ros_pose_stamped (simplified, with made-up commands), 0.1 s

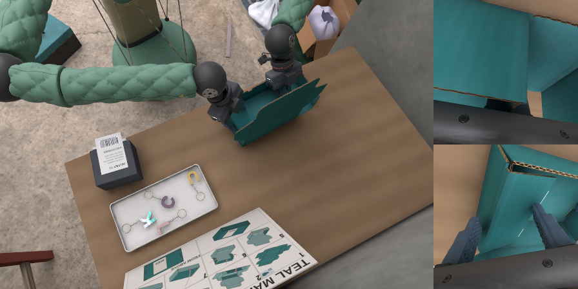R 876 -93 72, 29 30 -91, -42 89 16, 66. L 907 105 18, 56 -6 -83, 11 99 0, 3. Base. Camera 1122 -373 849, -25 21 -94, 59 81 2
right_pose: {position: {x: 0.8765, y: -0.0930, z: 0.0715}, orientation: {x: -0.199, y: 0.957, z: 0.119, w: 0.175}}
right_gripper: {position: 0.0658}
left_pose: {position: {x: 0.9069, y: 0.1049, z: 0.0182}, orientation: {x: 0.053, y: 0.955, z: -0.017, w: 0.292}}
left_gripper: {position: 0.0025}
base: {forward: 0.0000, left: 0.0000, turn_left: 0.000}

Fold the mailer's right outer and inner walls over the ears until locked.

right_pose: {position: {x: 0.8766, y: -0.0899, z: 0.0717}, orientation: {x: -0.236, y: 0.949, z: 0.000, w: 0.210}}
right_gripper: {position: 0.0657}
left_pose: {position: {x: 0.9071, y: 0.1053, z: 0.0072}, orientation: {x: 0.055, y: 0.957, z: -0.015, w: 0.285}}
left_gripper: {position: 0.0001}
base: {forward: 0.0000, left: 0.0001, turn_left: 0.000}
